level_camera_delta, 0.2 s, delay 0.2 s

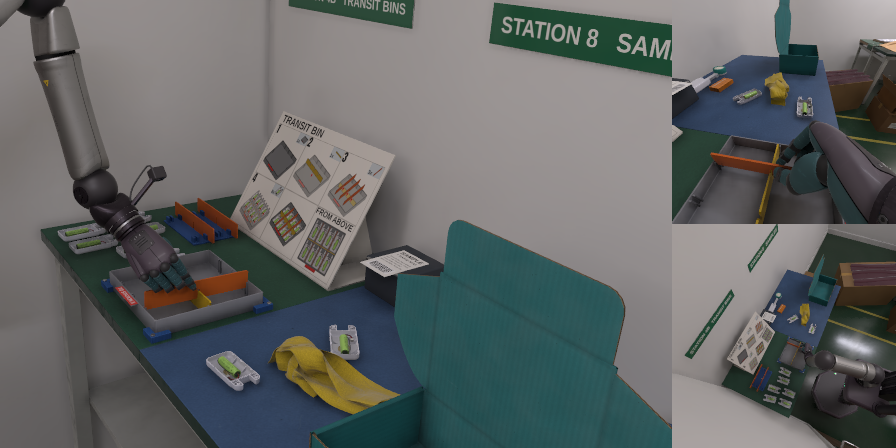R -239 592 1165, 50 82 28, 49 1 -87, 0, tips 15 38 124, 17 52 125, 6 44 68, -10 41 61, -21 40 55. Base. Camera 651, 2 37 93, 100 -5 0

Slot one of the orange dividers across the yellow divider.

R498513499502500497500t500504498i501496499m500500501r500500500l500500500 B500500500
